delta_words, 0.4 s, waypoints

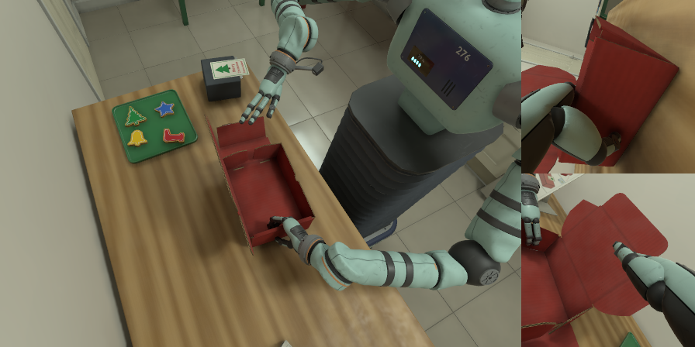R 35 585 493, -19 94 -28, -53 -34 -78, 25, tips 47 87 62, 23 121 81, 4 129 86. L 75 730 226, -47 88 4, 37 24 -90, 11, tips 11 -32 100, 17 -55 104, 4 -57 104. Base. Camera 759, 4 87 48, 100 -5 0

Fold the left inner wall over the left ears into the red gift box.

R right 1 away 1 open 1t500500500i500501499m500499501 L right 2 tipaway 0 close 11t500495499i500501500m500501499
